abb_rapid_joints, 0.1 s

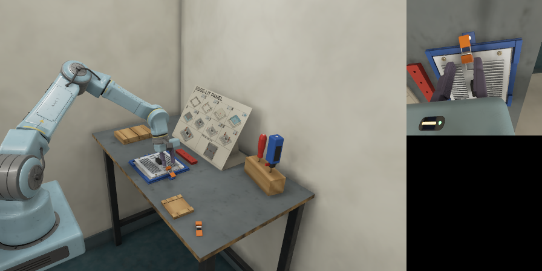R joints -53 63 -57 99 -121 -57 83, 573 113 861, 2 -30 -95, -100 -8 0, 33. Torso joints 529. Base. Camera 71 -796 1481, 55 72 -43, 81 -59 4
MoveAbsJ [-53.3,62.9,-57.1,98.8,-121.4,-56.8,83.4], vmax, fine, tool0;
g_MoveTo 32.7;
Set_torso [528.7];
Set_base [0.0,0.0,0.0];

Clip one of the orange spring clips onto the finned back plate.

MoveAbsJ [-48.3,58.8,-52.0,100.4,-116.9,-55.5,76.0], vmax, fine, tool0;
Set_base [0.0,0.1,0.0];
